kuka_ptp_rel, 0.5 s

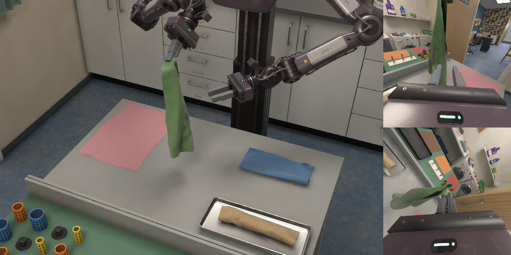R joints 44 20 -40 111 -52 -85 30, 605 -46 1296, 87 0 -50, 45 -42 78, 2. L joints 27 57 -75 111 19 2 47, 499 53 1120, 68 -72 -14, -73 -68 0, 27. Torso joints 944. Base. Camera 1770 570 2069, -71 -33 -62, -42 91 -1

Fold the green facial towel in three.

R: GRIP(0.2)
